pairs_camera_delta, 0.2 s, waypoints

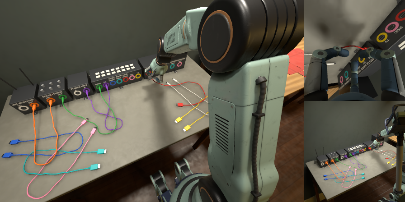R 19 -150 737, -18 29 94, -44 -88 19, 25, tips 0 -23 134, 16 10 132, -17 10 132. Base. Camera 589, 0 -61 -79

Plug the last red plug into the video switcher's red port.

position x=+32 y=+31 z=-36 rotation rx=-1.0 ry=-3.9 rz=-5.7 grip=-2 thumb thumb_x=+0 thumb_y=+3 thumb_z=-1 index index_x=+0 index_y=+0 index_z=+0 middle middle_x=+0 middle_y=+0 middle_z=+0 | base forward=+0 left=+0 turn_left=+0.0
